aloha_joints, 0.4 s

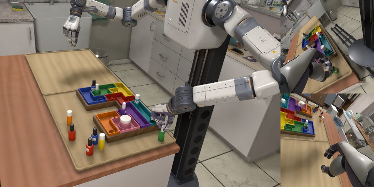R joints 9 52 7 95 -98 85 128, 477 -421 198, 0 0 -100, 58 82 0, 28, tips 15 25 124, 24 69 125, 6 69 125, -10 40 66, -21 39 60. L joints 25 78 -68 119 95 -39 -67, 301 257 77, 0 0 -100, -3 100 0, 9, tips 15 -31 124, 24 -56 126, 6 -55 126, -10 -40 66, -21 -39 60. Torso joints 872. Base. Camera 854 953 715, -45 -74 -49, -88 46 12
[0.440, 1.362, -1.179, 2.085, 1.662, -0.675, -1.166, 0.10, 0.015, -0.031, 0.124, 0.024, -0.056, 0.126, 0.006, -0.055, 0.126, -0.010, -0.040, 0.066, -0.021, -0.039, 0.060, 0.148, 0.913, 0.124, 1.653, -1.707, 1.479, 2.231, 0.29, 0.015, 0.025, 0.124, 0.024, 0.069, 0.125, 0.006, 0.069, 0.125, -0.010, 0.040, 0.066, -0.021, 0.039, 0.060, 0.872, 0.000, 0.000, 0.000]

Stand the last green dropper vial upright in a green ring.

[0.444, 1.372, -1.173, 2.098, 1.665, -0.681, -1.159, 0.00, 0.016, -0.047, 0.119, 0.023, -0.051, 0.123, 0.005, -0.050, 0.122, -0.010, -0.040, 0.062, -0.020, -0.040, 0.055, 0.148, 0.913, 0.125, 1.653, -1.707, 1.479, 2.231, 0.30, 0.015, 0.025, 0.124, 0.024, 0.069, 0.125, 0.006, 0.069, 0.125, -0.010, 0.041, 0.066, -0.021, 0.039, 0.060, 0.872, 0.000, 0.000, 0.000]
